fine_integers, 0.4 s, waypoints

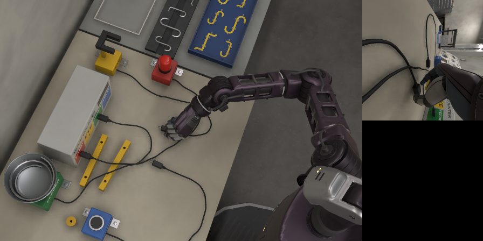R 484 -105 19, 66 23 -72, -33 94 0, 14, tips 13 21 104, 13 59 105, 5 36 62, -8 33 55, -18 32 50. Base. Camera 256 343 1373, 15 -34 -93, -83 -56 7
48425,-10549,1892,-4001,23402,1607,1411,1280,2062,10415,1256,5859,10492,521,3606,6204,-799,3340,5537,-1785,3233,4952,0,0,0

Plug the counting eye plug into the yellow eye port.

48601,-10495,1180,-3994,23396,1596,725,1285,2513,10419,1262,5261,10500,568,3638,6197,-808,3345,5494,-1764,3235,4955,3,0,-1
